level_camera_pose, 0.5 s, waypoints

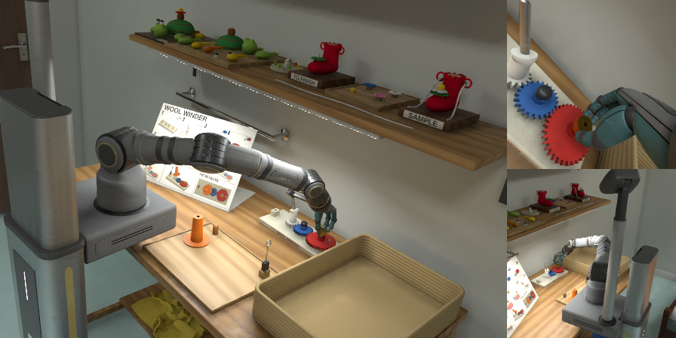R 289 737 1246, 2 100 -1, 75 -1 66, 21, tips 14 23 105, 21 57 105, 5 56 105. Base. Camera 811, 4 41 91, 99 -10 0
R572684562502600499575499566021t500500500i500500500m500500500 B500500500

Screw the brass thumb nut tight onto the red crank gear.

R572686562502600499575499566006t502513497i499491498m500496499
